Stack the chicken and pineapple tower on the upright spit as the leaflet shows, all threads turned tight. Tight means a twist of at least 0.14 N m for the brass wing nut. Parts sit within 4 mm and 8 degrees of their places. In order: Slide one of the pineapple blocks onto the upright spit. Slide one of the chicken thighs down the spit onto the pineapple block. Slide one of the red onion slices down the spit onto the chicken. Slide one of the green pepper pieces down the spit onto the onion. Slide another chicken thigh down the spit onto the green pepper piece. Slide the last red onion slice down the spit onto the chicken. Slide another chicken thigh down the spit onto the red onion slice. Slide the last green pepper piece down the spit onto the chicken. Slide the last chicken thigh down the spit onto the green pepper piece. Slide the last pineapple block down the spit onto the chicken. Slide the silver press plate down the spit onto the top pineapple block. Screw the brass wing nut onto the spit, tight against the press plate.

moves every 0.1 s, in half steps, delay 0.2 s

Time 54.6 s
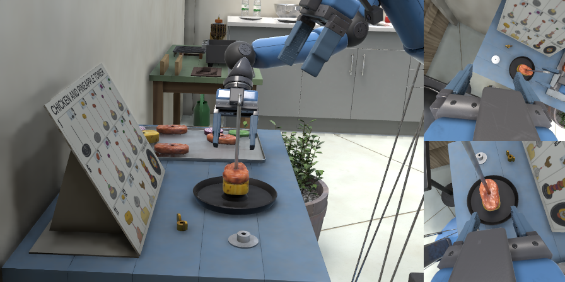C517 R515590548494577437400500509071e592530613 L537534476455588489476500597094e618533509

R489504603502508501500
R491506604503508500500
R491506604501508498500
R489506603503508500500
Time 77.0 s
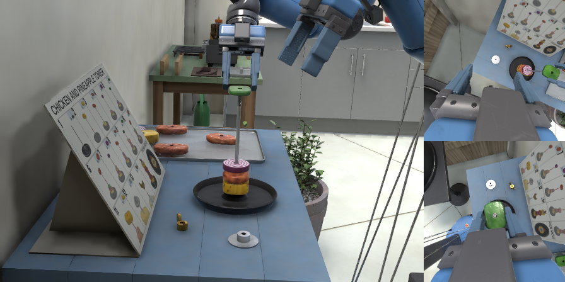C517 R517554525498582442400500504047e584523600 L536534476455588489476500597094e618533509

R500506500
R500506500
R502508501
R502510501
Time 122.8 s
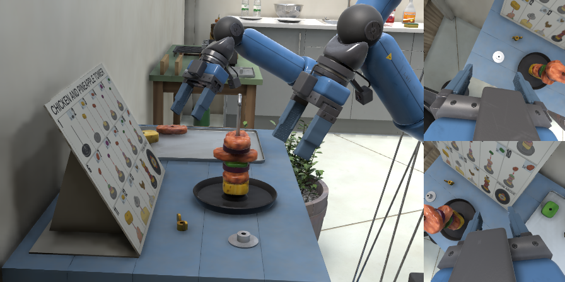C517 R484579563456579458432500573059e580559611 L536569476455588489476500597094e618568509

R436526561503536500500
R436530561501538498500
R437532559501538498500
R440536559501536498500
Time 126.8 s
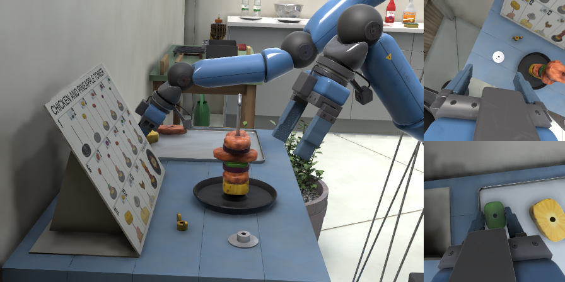C517 R450607594443582493489500599048e561546613 L536569476455589489476500597094e618568509

R531448463502474501500
R530458465500478500500
R523468472500482500500
R513482485500490500500
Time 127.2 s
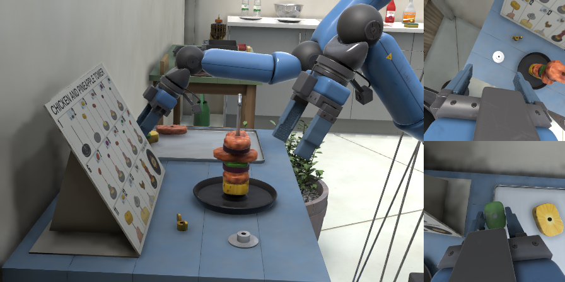C517 R457597587445581483470500596048e568551613 L537569476455588489476500597094e618568509

hold
R500500500
hold
R501496498500498500500
R513482485499490502500
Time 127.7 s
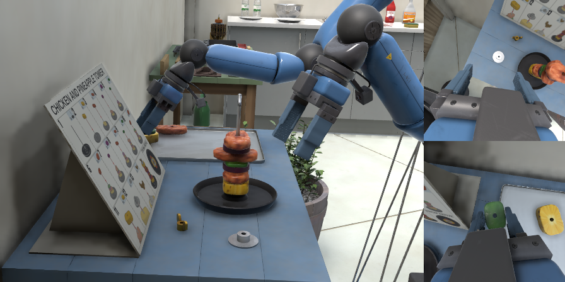C517 R459595585445582481466500594048e569552613 L536569476455589489476500597094e618568509

R529466469499482502500
R544452454500474500500
R553442443500468500500
R558438434500464500500
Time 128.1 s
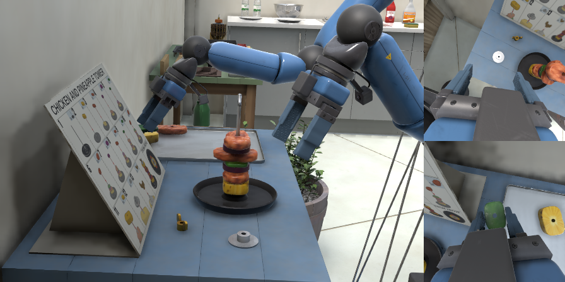C517 R463590581447581475457500590048e572554613 L536569476455589489476500597094e618568509

R561438431498462499500
R564438431498462499500
R564438431500462500500
R564440431500462500500
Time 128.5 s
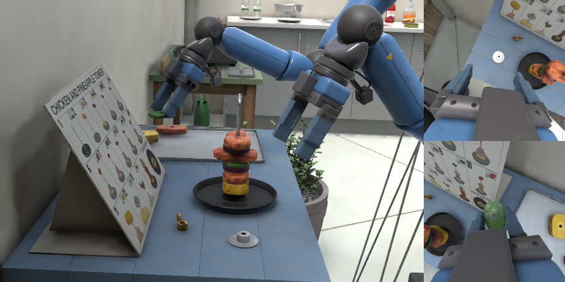C517 R476576567456581462435500576048e574555610 L536569476455589489476500597094e618568509

R564440431498462499500
R565442432500462497500
R565442432501462498500
R565446432500462500500
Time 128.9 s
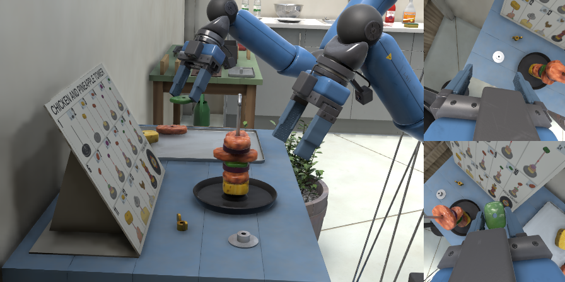C517 R490563552468581451416500554048e574554605 L536569476455588489476500597094e618568509

R564450433500462500500
R565454435501464498500
R564464436501464498500
R558484444500466500500
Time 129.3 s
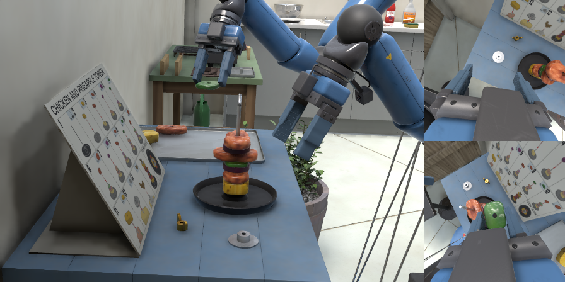C517 R504552537483581444404499529048e572550598 L536569476455589489476500597094e618568509

R550504453500470500500
R532520472501482498500
R513526488501492498500
R503518497
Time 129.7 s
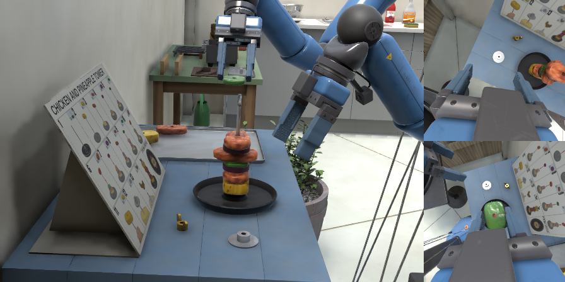C517 R516550526496582443400499505048e573549594 L536569475455589489476500597094e618568509

hold
hold
R502500501
hold
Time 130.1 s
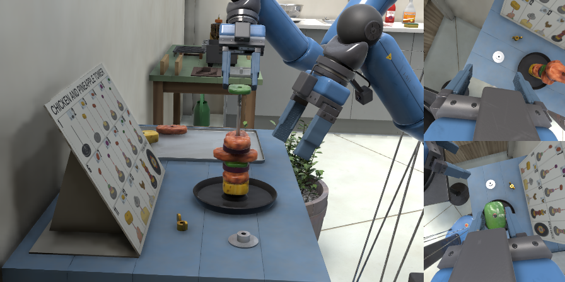C517 R517553525498582443400500503048e574550594 L536569476455588489476500597094e618568509

R500500500
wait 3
R500500500
R502504501
R502508501498500499500
R500508500
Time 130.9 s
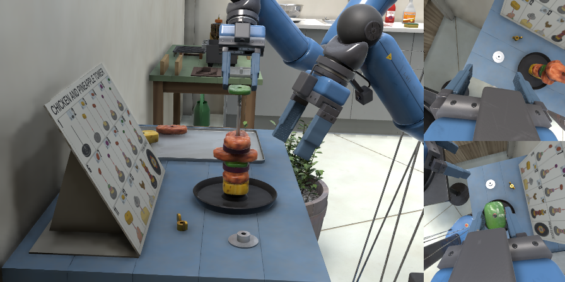C517 R517554525498582443400500504048e574550594 L536569476455588489476500597094e618568509

R500506500
R500504500
R501506498
R501508498
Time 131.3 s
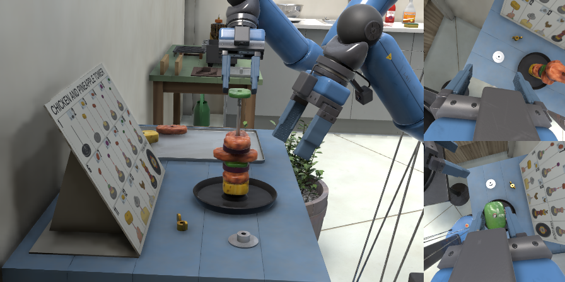C517 R517555525498582442400500504048e575551594 L536569476455589489476500597094e618568509

R500510500
R500510503
R502510501
R500510500
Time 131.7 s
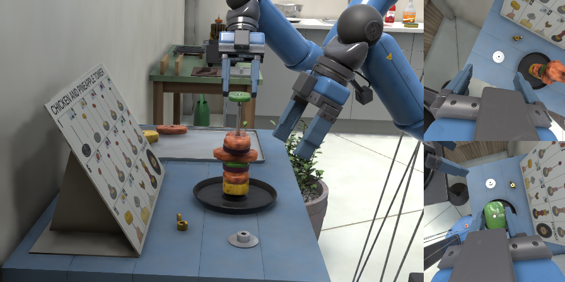C517 R517557525498582443400501503048e575551595 L536569476455588489476500597094e618568509

R500510500
R500510500
R500510500
R502510501
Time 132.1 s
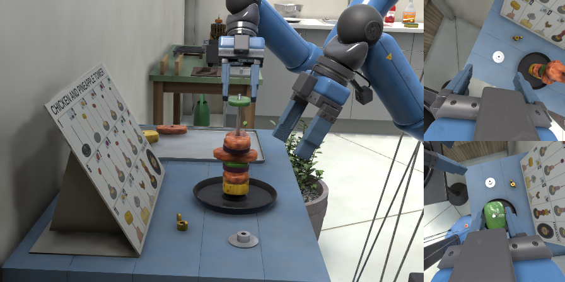C517 R517560525498582442400500504048e576552595 L536569476455588489476500597094e618568509

R502506501
R500502500
hold
hold
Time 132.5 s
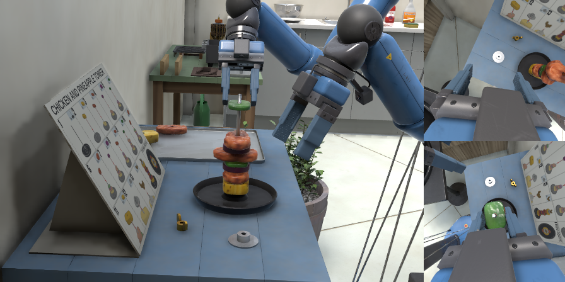C517 R517562525498582442400500504048e577553596 L536569476455588489476500597094e618568509

hold
R500518500
R500536500
R502552501
R500556500
R500548500
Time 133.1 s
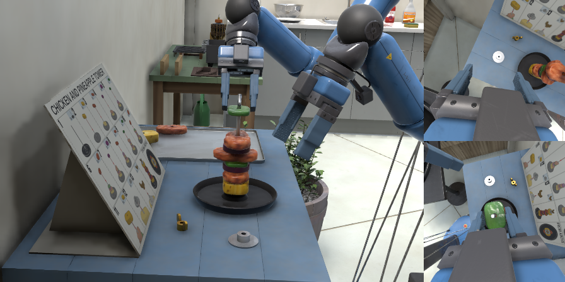C517 R517567525498582442400500504048e579555597 L536569476455588489476500597094e618568509

R502534501
R502518501
R500506500499500502516
hold
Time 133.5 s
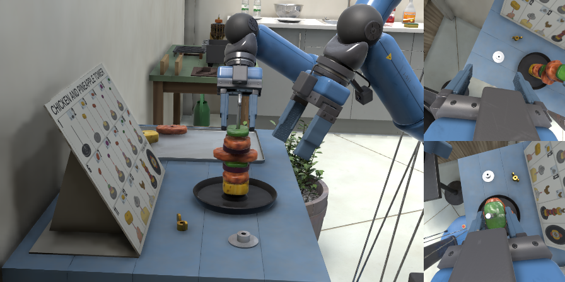C517 R517576525498582442400501504048e581556599 L536569476455589489476500597094e618568509

hold
hold
hold
hold
